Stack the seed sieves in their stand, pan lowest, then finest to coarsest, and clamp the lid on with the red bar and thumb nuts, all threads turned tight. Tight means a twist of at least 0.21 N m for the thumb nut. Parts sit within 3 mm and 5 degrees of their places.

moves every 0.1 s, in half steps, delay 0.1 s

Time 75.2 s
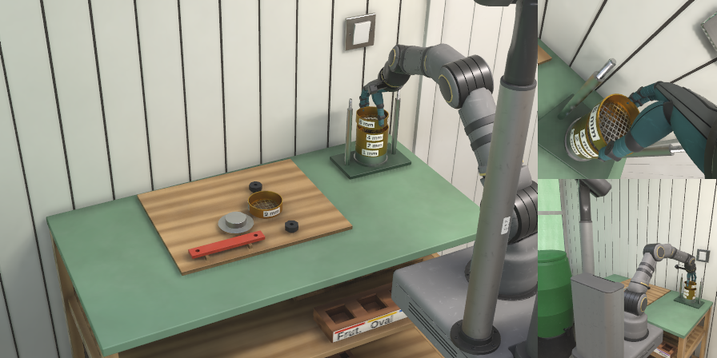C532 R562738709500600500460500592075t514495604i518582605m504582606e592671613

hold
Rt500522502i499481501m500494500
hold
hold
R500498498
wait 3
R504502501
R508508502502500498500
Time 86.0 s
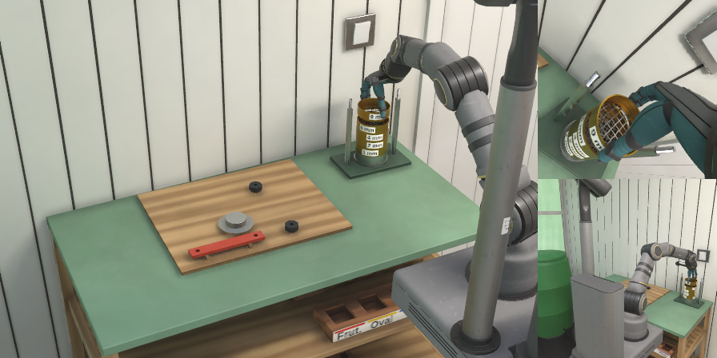C532 R562733710500600500460500592076t513493604i518581605m503581605e590671611

R500506500497500497500
R500514500
R500516500
R502516500
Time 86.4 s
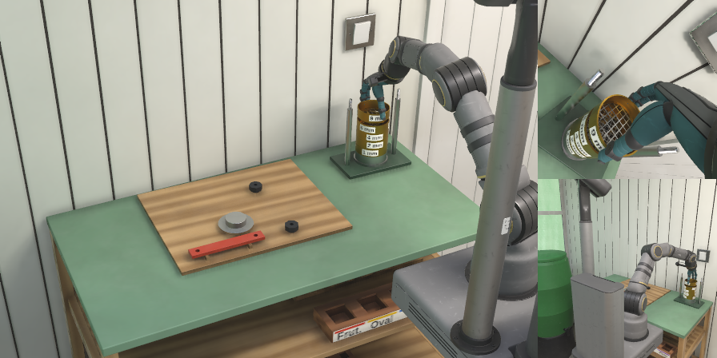C532 R562735709501600499460502592076t513493604i518581605m503581605e589672612

R502514502
hold
hold
hold
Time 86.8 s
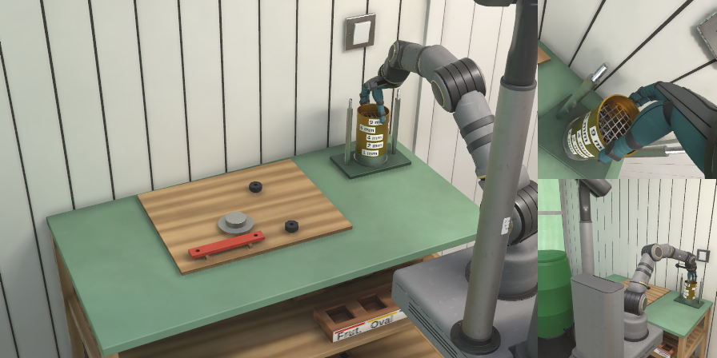C532 R562737710501600499460502592077t513492604i518581605m503581605e589672612

Rt500516503i499488501m500493500
R502498500t500505501i500496500m500498500
R502496500t500499500i500501500m500501500
R500494500i500501500m500502500
R496482499t500499500i500502500m500502500
R487468495502500502500t500499500i500502500m500502500
R469454485t500496498i500506499m500507500
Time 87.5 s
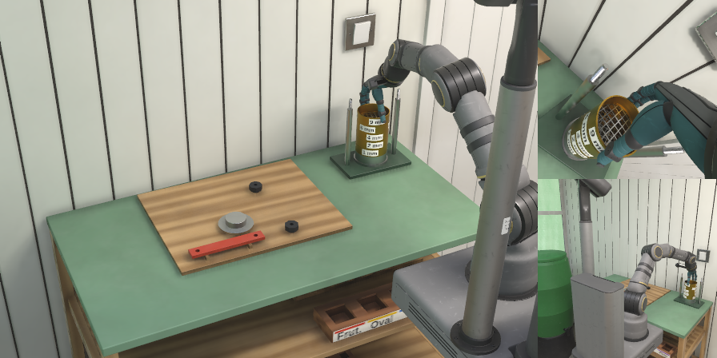C532 R561735710501600499460502592081t513490603i518584605m503583605e589672612

R448446474t500491496i500511497m500511498
R426450457502500500500t500495497i500508497
R406462442t500498499m500505498
R397482428
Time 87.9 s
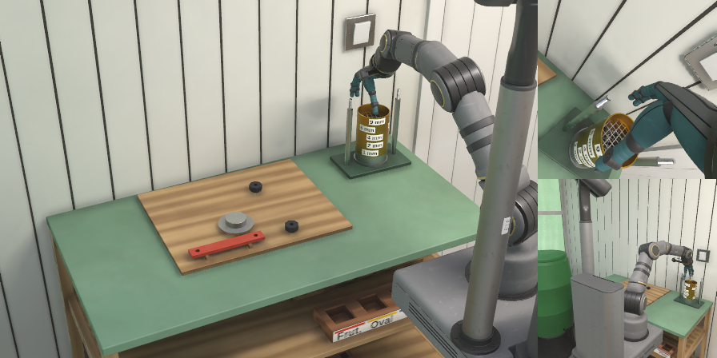C532 R552727704500600500460500592081t513484600i518593602m503593604e586669606

R395500419t501501500
R398518416t500501500
R401530412
R405540411t499499500e458506448
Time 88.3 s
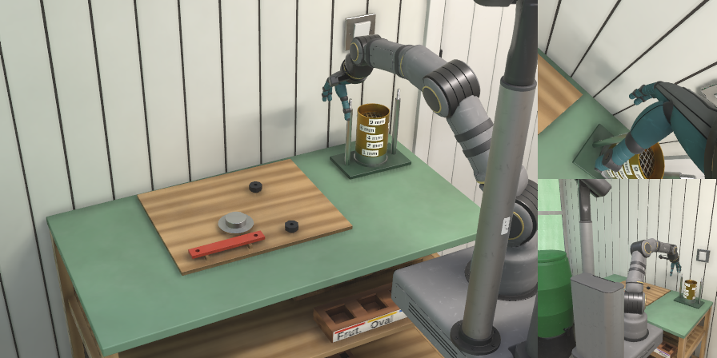C532 R533727690500600500460500592081t513485601i518594601m503594603e580668597

R407546410
R409546410
R412548409
R410546408
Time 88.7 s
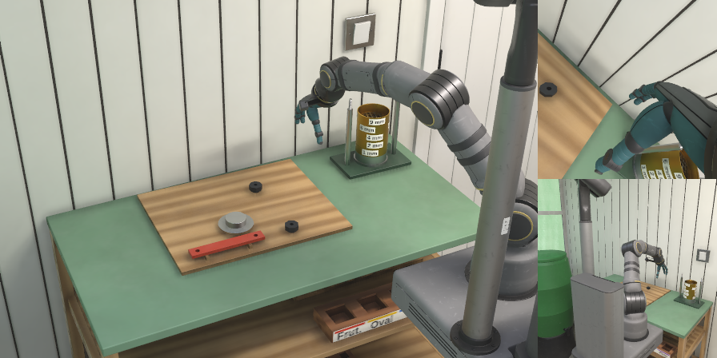C532 R517735674500600500460500592081t512484601i518594601m503594603e573670588

R410546408
R408544408
R409544410
R409544410
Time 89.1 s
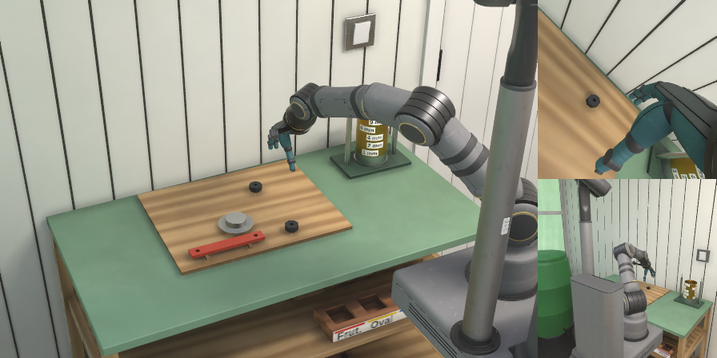C532 R501743658500600500460500592081t512484601i518594601m503594603e565676580

R411544411
R416544416
R426540426
R443534442
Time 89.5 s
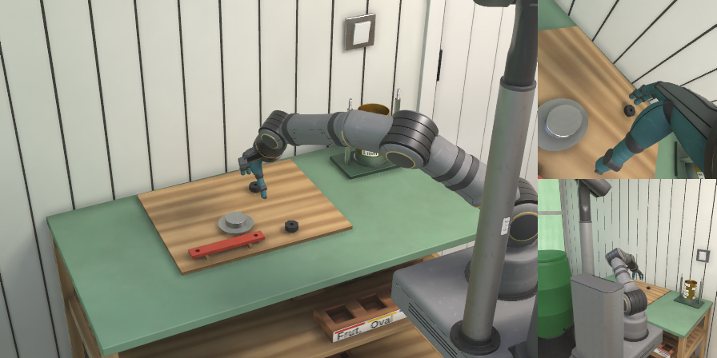C532 R484752641500600500460500592081t512484601i518594601m503594603e558685574

R458526458
R476516478
R490508492
hold
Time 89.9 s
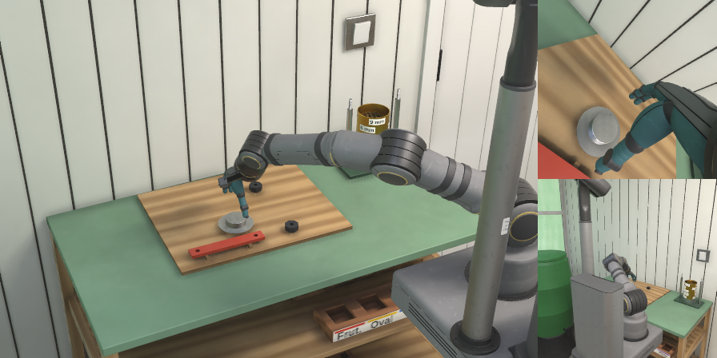C532 R478755635500600500460500592081t512484601i518594601m503594603e556689572

hold
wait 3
R503498503
hold
hold
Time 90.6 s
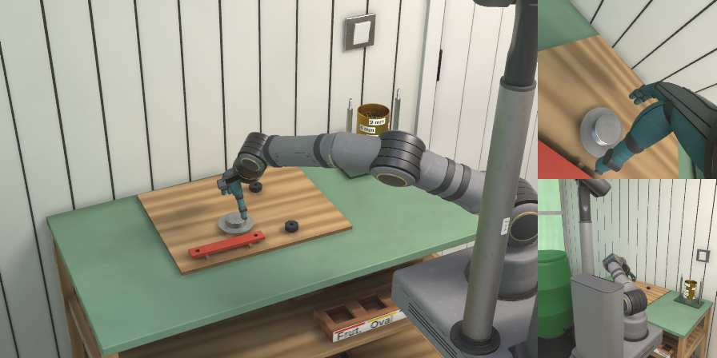C532 R478755635500600500460500592081t512484601i518594601m503594603e556689572

hold
R502500500t500504502i500498501m500497501
R504504501t500510504i500493504m500491503
R504512501t500514503i500490504m500488502
R502520502t500513502i500489503m500489501
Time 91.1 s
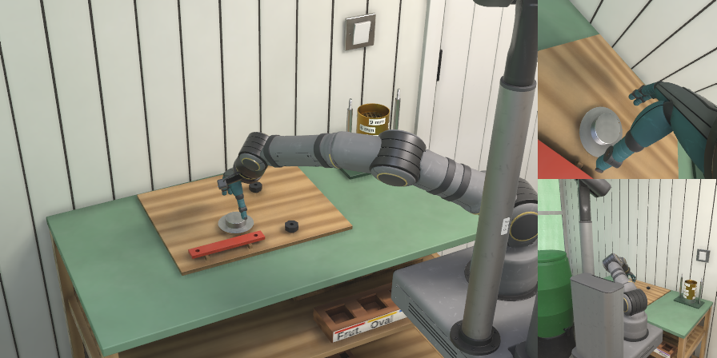C532 R478756635500600500460500592081t512493604i518588604m503586605e556689572

R502524502t500507500i500492501m500494500
R502524502t500505500i500495500m500495500
R502524500i500496500m500496500
R502524500t500501500i500499500m500499500
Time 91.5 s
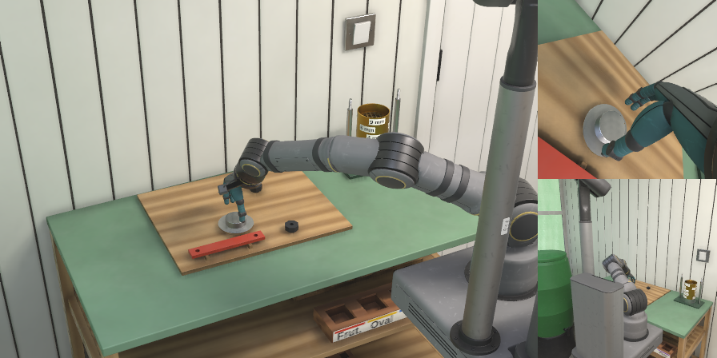C532 R478761635500600500460500592064t512502605i518579606m503578605e555691572

R502520502t500508500i500496500m500497500
R502516502t500501500i500499500m500499500
Rt500508500i500495500m500496500
Rt500497500i500500499m500499500
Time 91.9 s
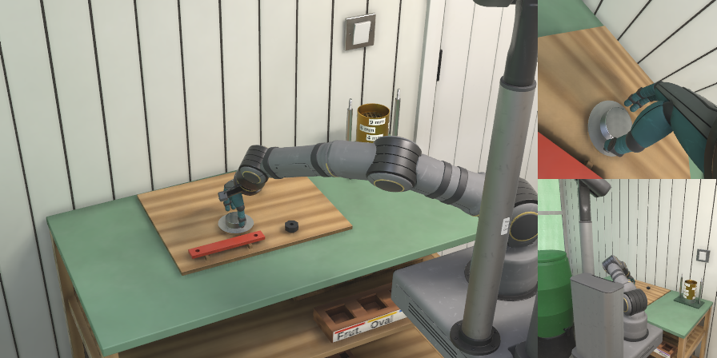C532 R478764636500600500460500592057t513506605i518576606m503576605e554692572

Rt500496500i500501500m500501500
Rm500501500
Rm500501500
Rt500502500i500497500m500497500
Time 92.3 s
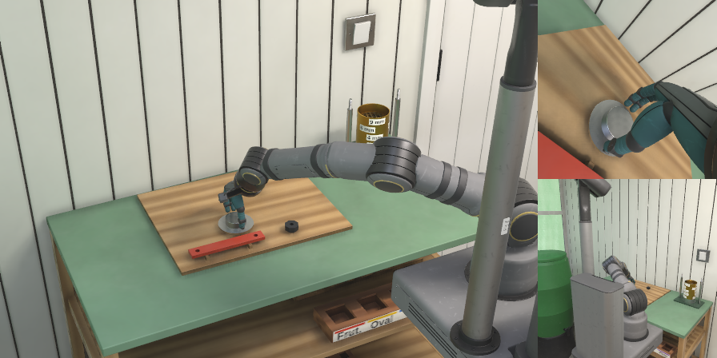C532 R478764636500600500460500592061t512503605i518577606m503576605e554692572

R502500500t500508500i500491500m500491500
R502502500t500511500i500489500m500488500
Rt500511500i500489500m500488500
R502502502t500510500i500488500m500489500
R502502502t500503500i500498500m500500499
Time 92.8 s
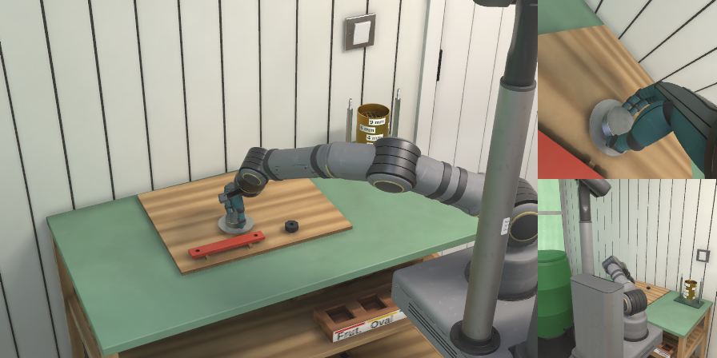C532 R478764635500600500460500592043t512510605i518566606m503565606e554692572

Rt501511499i500495499m500499499
Rt501520497i499491498m500497499
Ri499490498m500495499
R502498502t501521496i499486498m501492499
R502494502
R507482508
R515466514m500492498
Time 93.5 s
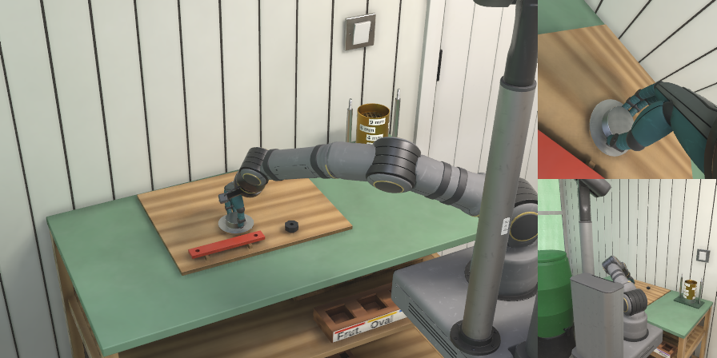C532 R478764636500600500460500592041t512511605i518566606m503565606e554692572

R531448527e516466500
R547432539
R566422554
R580420563
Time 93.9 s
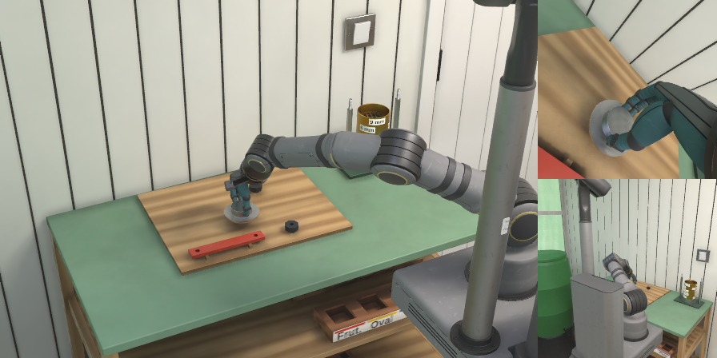C532 R484755640500600500460500592041t512511605i518566606m503565606e559684573

R596430566
R608440565
R615450563
R620456560
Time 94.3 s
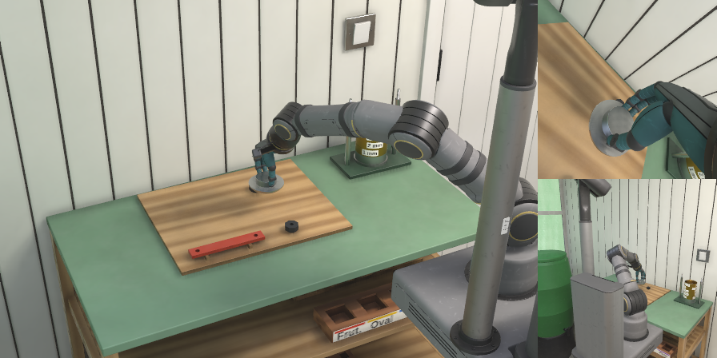C532 R500743652500600500460500591041t512511605i518566606m503565606e569672577

R622458558
R623458556
R621454556
R620452558
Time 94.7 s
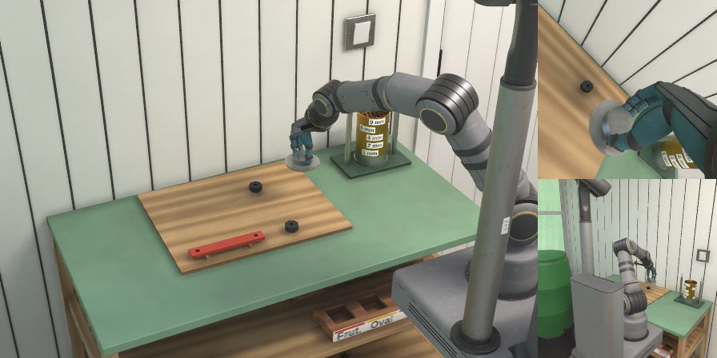C532 R521736662500600500460500591041t512511605i518566606m503565606e582662581

R618452561
R617452563
R614454568
R611456572
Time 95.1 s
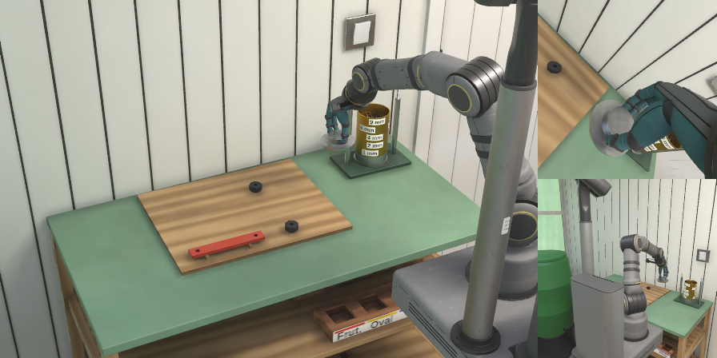C532 R542728672500600500460500591041t512511605i518566606m503565606e593658585

R605460581
R597466589
R576480601
R554496606
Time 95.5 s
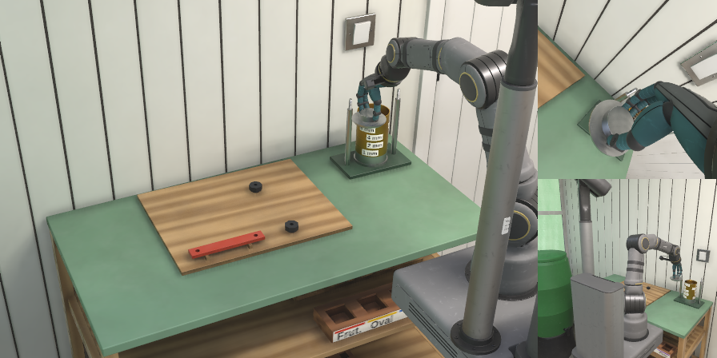C532 R560721687500600500460500592041t512511605i518566606m503565606e595659592

R525514606e457550583
R505526597
R489532575
R486530552
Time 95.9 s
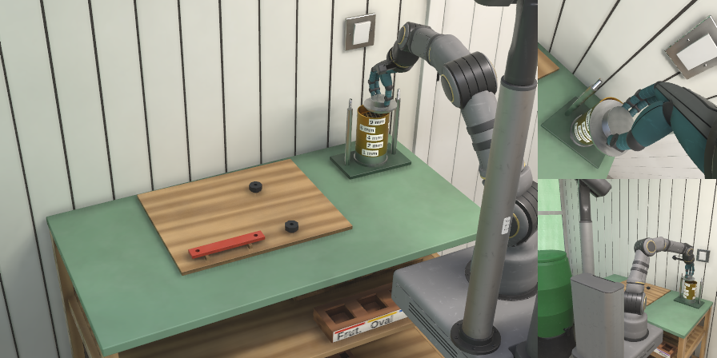C532 R564723704500600499460501591041t512511605i518566606m503565606e588668606

R488520528
hold
hold
R500500500
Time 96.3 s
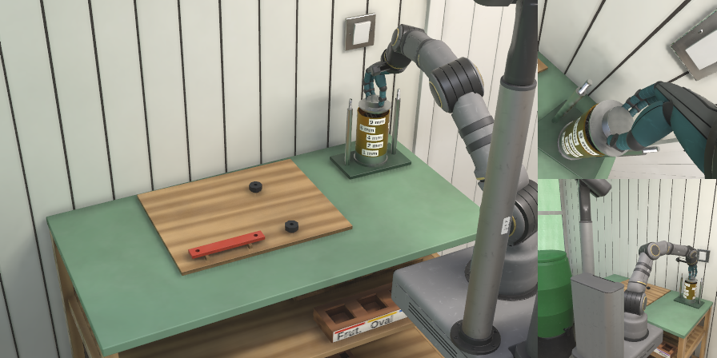C532 R562727709500600500460500592041t512511605i518566606m503565606e587671610

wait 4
R500498498
hold
hold
hold
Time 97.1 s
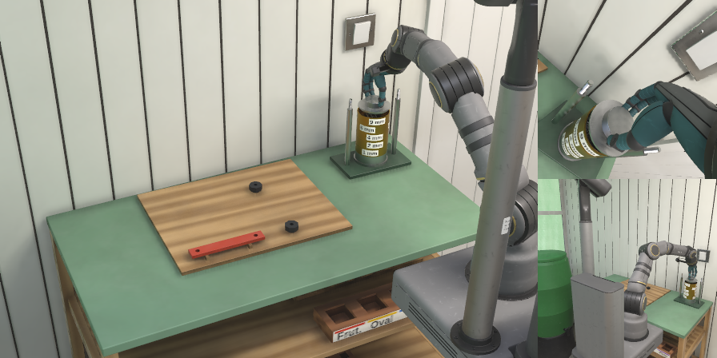C532 R562727709500600500460500592041t512511605i518566606m503565606e587671609

R500502500
R500506500502500498500
R500512500
R500516500
R502516500
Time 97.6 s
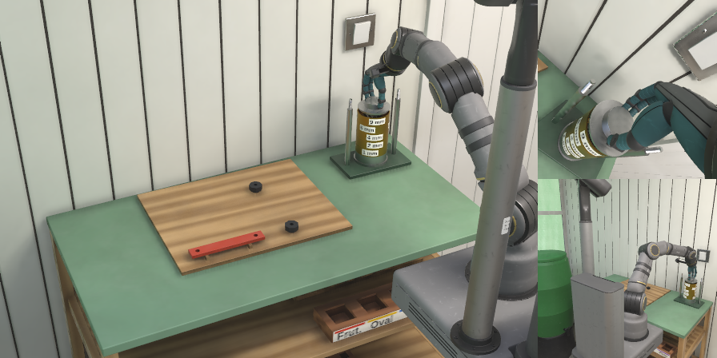C532 R562728709501600501460499592041t512511605i518566606m503565606e587671609

R502512500
R502506502
hold
hold
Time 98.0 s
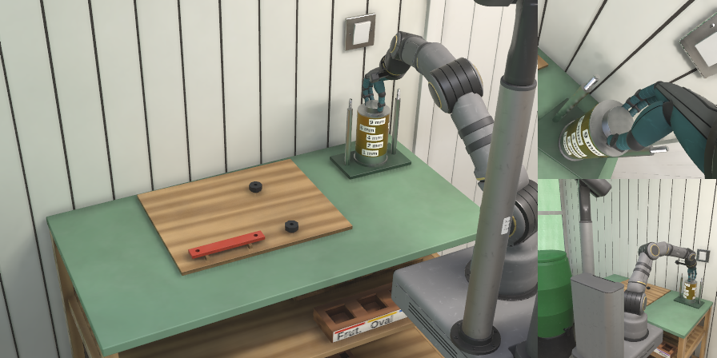C532 R562731709501600501460499592041t512511605i518566606m503565606e587671610

hold
Rt501516497i499490498m501494498
R502498500t500505500i500496500m500498500
R502496500t500499500i500501500m500501500
R500494500t500499500i500502500m500502500
R498482500t500499500i500502500m500502500
R493468496500500502500t500498500i500502500m500502500
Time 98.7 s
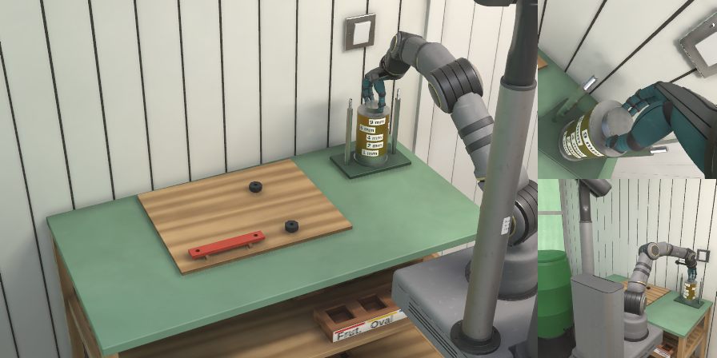C532 R562730709501600501460499592046t512509605i518568606m503567606e587671609

R477450491498500502500t500495500i500506500m500506500
R457438482t500492500i500509500m500510500
R431434468t501495500m500508500
R410440451
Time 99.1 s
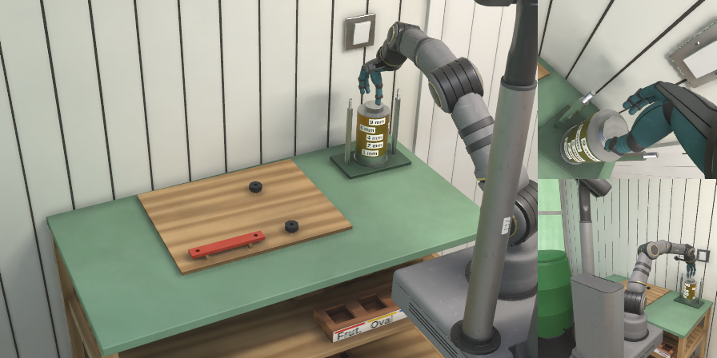C532 R555720706500600500460500592061t512503605i518576606m503576606e585670607

R400458435
R398480424
R401502412
R406518405e474488435
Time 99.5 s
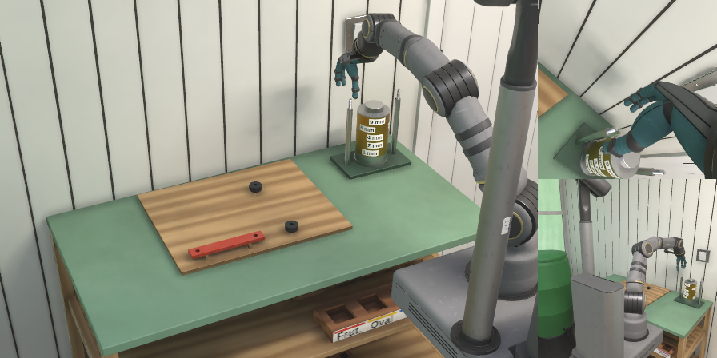C532 R540715696500600500460500592062t513502605i518577606m503577606e581668598

R414530401e476490433
R418540400e478494436
R422546401e479498440
R422550399500498500500e478504442
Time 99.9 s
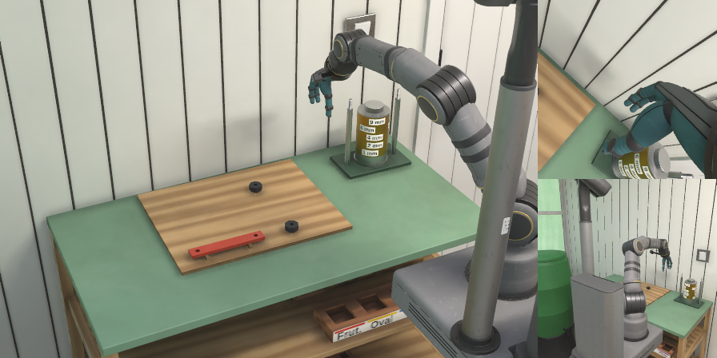C532 R523721676500600500460500592062t513502605i518577606m503577606e577667587

R422552399e476508443
R424552401e473514447
R424552401e469520448
R424554401e467526447
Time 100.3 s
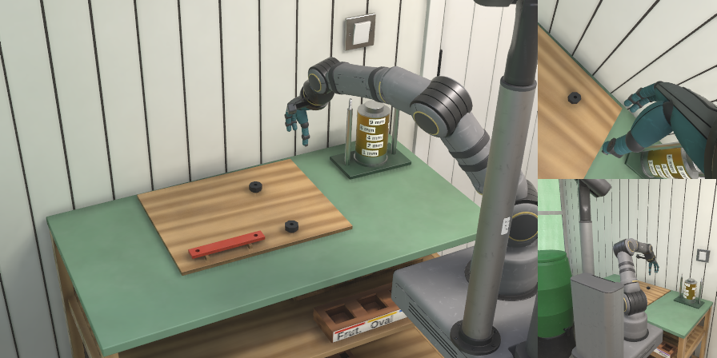C532 R509731658500600501459499591062t513502605i518577606m503577606e572669577

R424554401e465532447
R424552401
R426552401
R424554401
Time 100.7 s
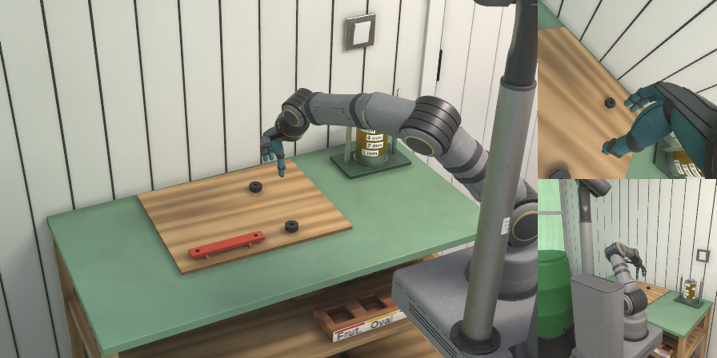C532 R497739643500600501459499591062t513502605i518577606m503577606e566675568

R426554401
R425554403
R430552409
R437548416
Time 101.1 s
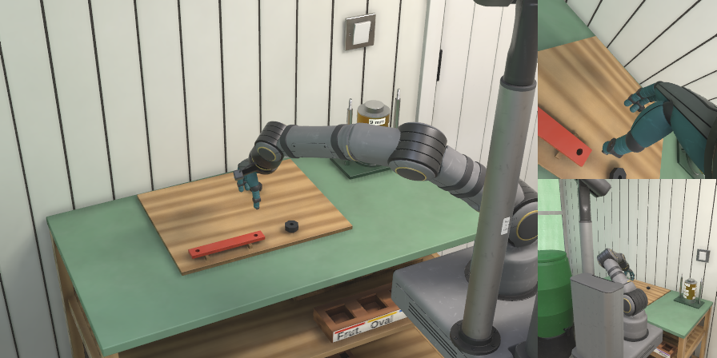C532 R482750623500600501459500591062t513502605i518577606m503577606e560684561

R449540433
R465532453
R481520475
hold
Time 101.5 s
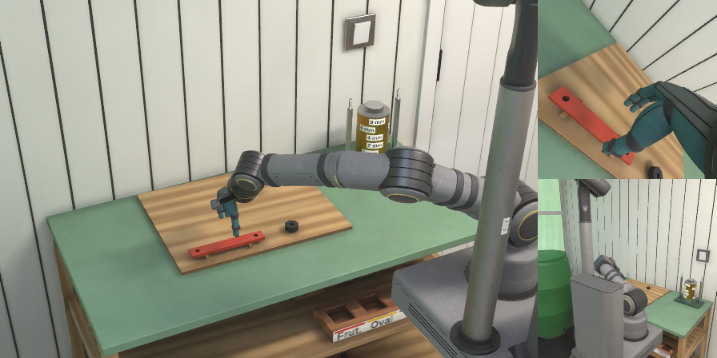C532 R475756614500600501459500591062t513502605i518577606m503577606e557691558

R498500498
hold
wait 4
R503498505
hold
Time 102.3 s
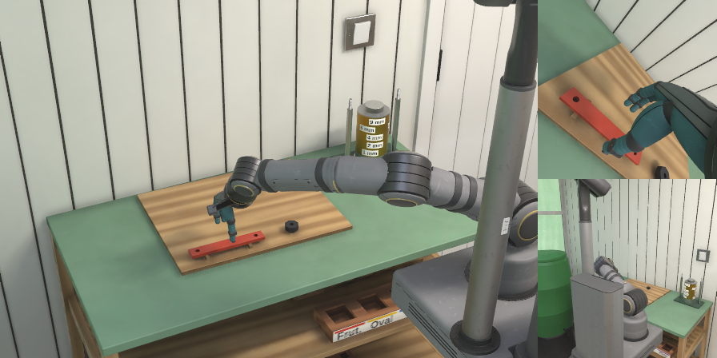C532 R474756613500600500459500591062t513502605i518577606m503577606e557691558

hold
hold
R502504500t500501500m501498500
R502512500498500500500t500507500i500494500m501492500
R502528500t500510500i500490500m500490500
